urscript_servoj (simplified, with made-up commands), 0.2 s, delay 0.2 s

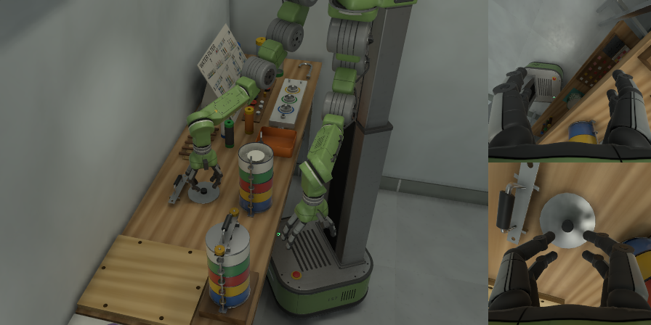R joints -35 30 18 39 147 104 2, 518 113 67, 0 0 -100, -100 0 0, 42, tips 19 -29 146, 18 29 147, -18 29 147, -18 -29 146. L joints 55 -41 79 56 142 115 -89, 270 469 102, 0 0 -100, 100 8 0, 126, tips 18 74 147, 18 -74 147, -18 -74 146, -18 74 147. Torso joints 830. Base. Camera 721 1405 1224, -20 -75 -63, -96 26 -1
right: servoj([-0.6157, 0.5185, 0.3102, 0.6814, 2.5702, 1.8226, 0.0394])
right: rq_move(170)
right: set_thumb([0.019, -0.029, 0.146])
right: set_index([0.018, 0.029, 0.147])
right: set_middle([-0.018, 0.029, 0.147])
right: set_ring([-0.018, -0.029, 0.146])
left: servoj([0.9630, -0.7132, 1.3777, 0.9762, 2.4764, 2.0081, -1.5456])
left: rq_move(0)
left: set_thumb([0.018, 0.074, 0.147])
left: set_index([0.018, -0.074, 0.147])
left: set_middle([-0.018, -0.074, 0.146])
left: set_ring([-0.018, 0.074, 0.147])
set_torso([0.830])
set_base([0.000, 0.000, 0.0000])

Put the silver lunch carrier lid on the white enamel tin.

right: servoj([-0.6108, 0.5916, 0.2102, 0.6161, 2.6264, 1.6986, 0.0904])
right: rq_move(194)
right: set_thumb([0.019, -0.023, 0.146])
right: set_index([0.018, 0.023, 0.147])
right: set_middle([-0.018, 0.024, 0.147])
right: set_ring([-0.018, -0.024, 0.146])
left: servoj([0.9622, -0.7119, 1.3779, 0.9752, 2.4757, 2.0091, -1.5451])
left: set_index([0.018, -0.073, 0.147])
